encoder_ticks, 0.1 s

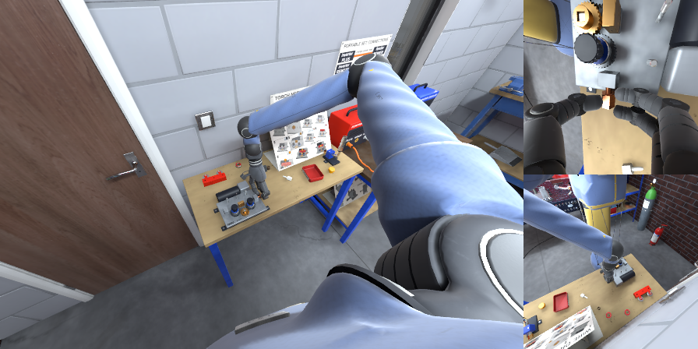R joints 94 41 -122 100 -70 11 145, 661 -299 49, -27 -1 -96, 96 4 -27, 16, tips 0 -24 160, 15 15 161, -15 15 160. Torso joints 812. Base. Camera 130 -43 809, 62 -30 -72, -44 -90 0
3120,2513,659,3189,1255,2172,3696,16,0,-24,160,15,15,161,-15,15,160,812,0,0,2048

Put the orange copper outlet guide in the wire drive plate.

3120,2513,659,3189,1255,2171,3696,29,0,-31,160,15,25,161,-15,24,160,812,0,0,2048
